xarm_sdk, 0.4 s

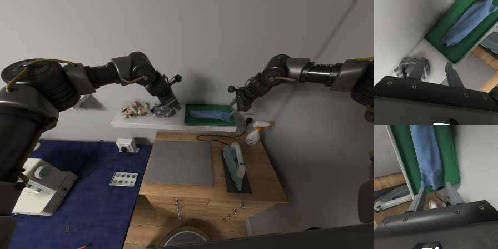R 659 -310 1216, 43 15 -89, 90 -13 41, 50. L 681 -1 1252, 48 -35 -81, -86 -40 -33, 50. Base. Head -5 45. Camera 131 -7 1645, 70 -6 -71, -9 -100 0
right.set_servo_cartesian([659.0, -310.4, 1216.3, 155.4, -11.1, 86.6])
right.set_gripper_position(389)
left.set_servo_cartesian([681.0, -0.8, 1252.4, -157.8, -29.4, -76.2])
left.set_gripper_position(388)
base.move(0.0, 0.0, 0.0)
head.move(-5.0, 45.1)

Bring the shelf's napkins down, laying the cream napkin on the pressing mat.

right.set_servo_cartesian([659.2, -310.4, 1216.2, 155.4, -11.1, 86.6])
left.set_servo_cartesian([683.5, 33.4, 1256.8, -161.5, -33.9, -61.3])
